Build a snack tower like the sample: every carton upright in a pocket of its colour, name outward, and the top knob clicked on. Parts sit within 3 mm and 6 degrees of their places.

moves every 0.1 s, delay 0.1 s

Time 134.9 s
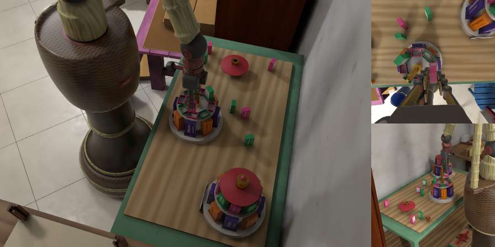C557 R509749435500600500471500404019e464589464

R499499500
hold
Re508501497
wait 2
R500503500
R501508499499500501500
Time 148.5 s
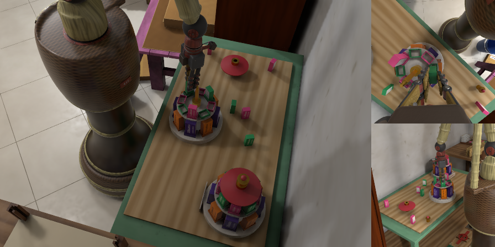C557 R508756463496600496452502588019e470591479

hold
hold
hold
hold
Re509501496
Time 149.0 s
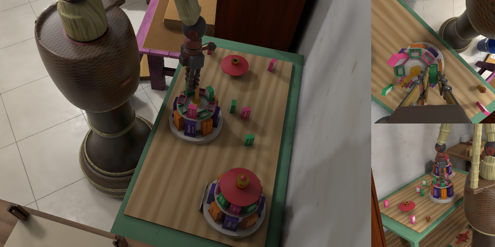C557 R508757463497600496452502588021e471592479

hold
hold
hold
hold
hold
hold
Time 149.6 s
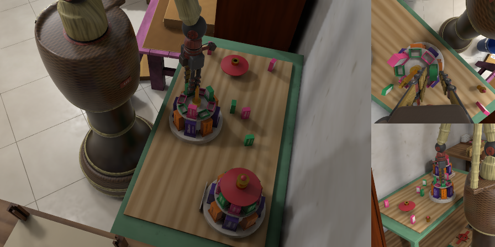C557 R508757463497600496453502588034e471591479

R498499500
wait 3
R498497500
R498493500
R499480500
R500466499
R505450496501501500500
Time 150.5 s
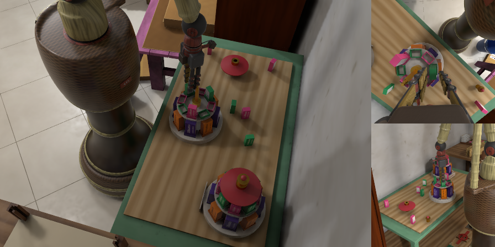C557 R508752463497600496453502588034e470589479

R510445492501502500500
R524454482501505500500
R536473473501507500500
R547497466501509500500
R550517464501510500500
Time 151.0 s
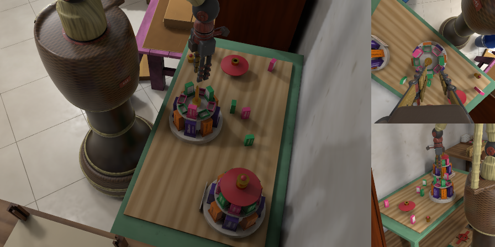C557 R519733456497600498459501591034e460580480

R548531465500510499500
R545538468500509498500
R542542469500509498500
R542544469500509498500
R542545469499509498500
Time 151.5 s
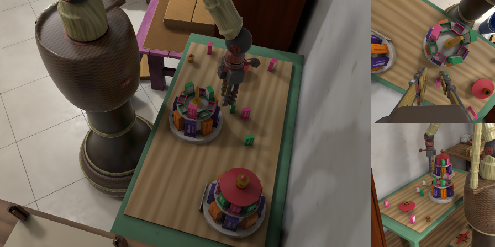C557 R543750439497600500475499597034e481598467

R542546469499509497500
R542545470499509497500
R539544472500508497500
R529537478500506498500
R519529485499504498500
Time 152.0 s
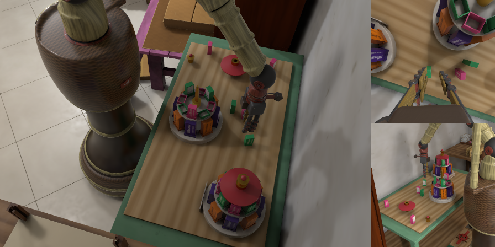C557 R564773424498600501489499599034e497626456

R509515493
R502506499
hold
hold
hold
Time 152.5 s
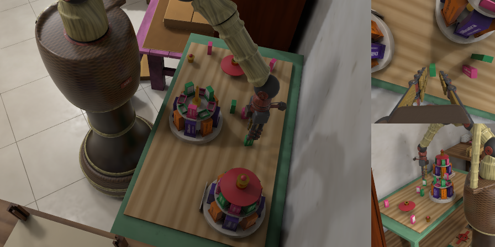C557 R568779421500600500491500600034e501635454

R499499499
hold
hold
R498502500
R498508500
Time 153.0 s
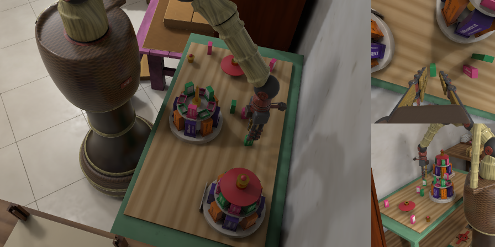C557 R568780421500600500491500600034e501635454

R498518500
R499523500500499500500
R498521500
R499513500
R499504500500500499500
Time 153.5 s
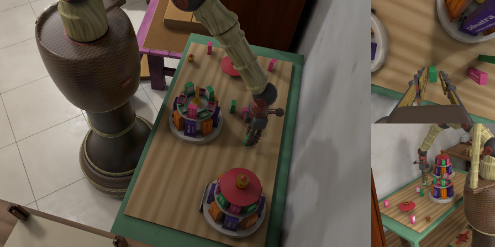C557 R568789421499600500490500600034e503643453

R498500501
hold
R498499500500500500483
hold
hold
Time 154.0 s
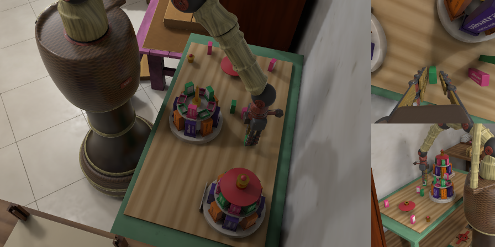C557 R568790421500600500491500600034e503644453

hold
hold
hold
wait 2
R499496500
R497493501
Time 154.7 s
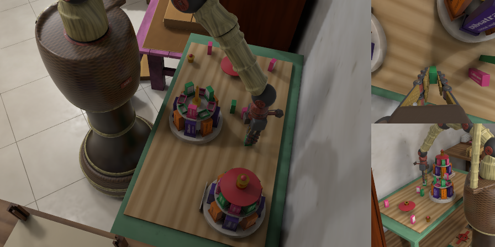C557 R568790421500600500491500600019e503644453

R491483503500498500500
R483471505500496500500
R472457508500493499500
R461449512500491500500
R454446514500490500500
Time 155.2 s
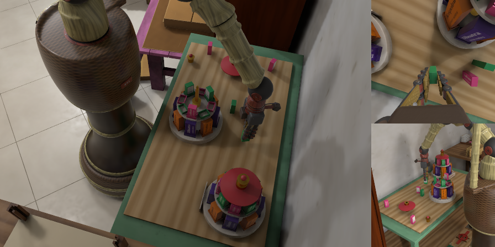C557 R563781423500600500485500599019e499632454

R453445515501489501500
R454446515501489501500
R454447514501489502500
R452448514500489502500
R452451515501489502500
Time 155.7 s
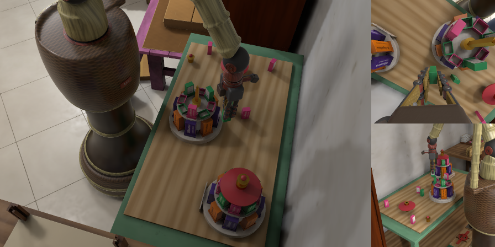C557 R540755430501600500468501595019e481603461

R457460514501490501500
R465472511501492501500
R478486506500495501500
R490494502
R497499500501499501500
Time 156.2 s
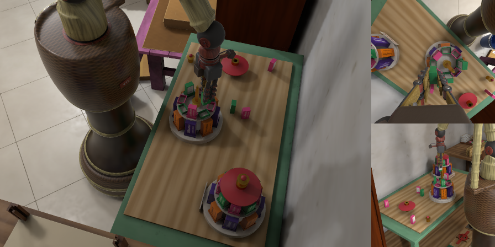C557 R521738436501600500454501589019e465586468

hold
hold
hold
hold
hold
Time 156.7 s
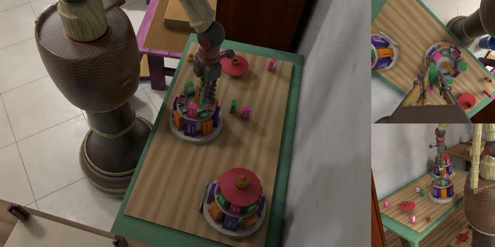C557 R521738436500600501453499588019e464586468

R499502500
R499508500500500501500
R499520500
R499530500500501501500
R498533500
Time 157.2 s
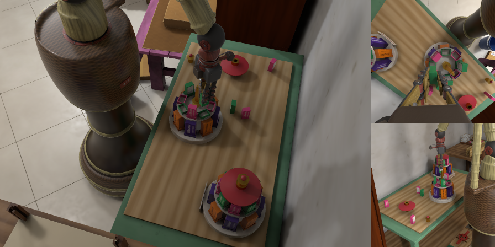C557 R521742436499600501453499588019e467588466

R498527500
R498516500
R498506501
hold
R498499500
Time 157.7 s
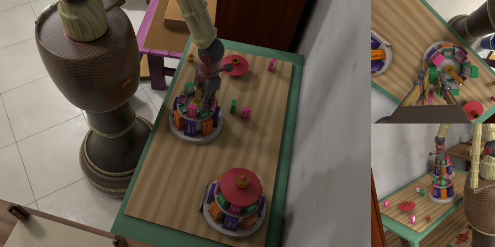C557 R521754436498600501454499589019e473596463

hold
hold
R499498500
hold
hold
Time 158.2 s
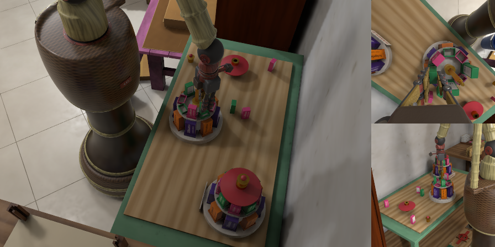C557 R521754436498600501454499589019e473596463

hold
R499498500
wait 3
R499499500
R499501500499500499500
R500503500
R499504500
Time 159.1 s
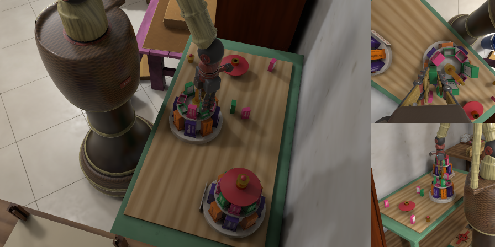C557 R521754436499600500454499589019e473596463

R499504500
R498504500
R499503500
R499503500
R499502500500500500515
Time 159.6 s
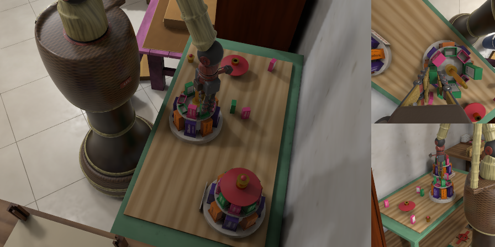C557 R522757437499600500454500589019e475598463

R498501500
hold
hold
hold
hold
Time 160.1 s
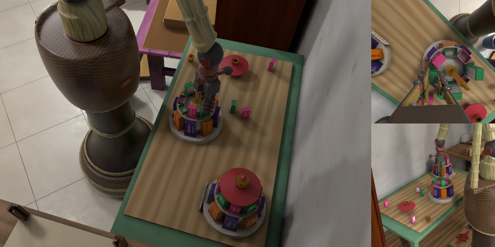C557 R522758437499600500454500589021e475599462

hold
hold
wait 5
Re505502495
hold
hold
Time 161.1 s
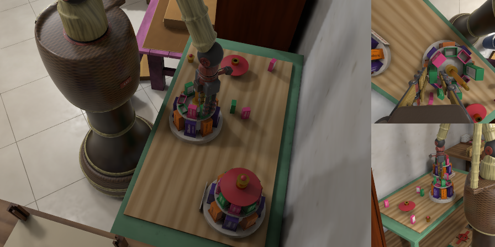C557 R522758437499600500454500589034e475598462

hold
R499497499
R499493500
R501482501
R507471503500502500500
R523470509500506499500
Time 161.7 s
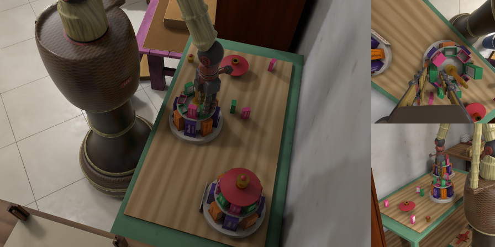C557 R522756437499600500454500589034e474597463

R539479516500509499500
R551499520500512500500
R556518522501513500500
R554536521501513500500
R550545519500512499500
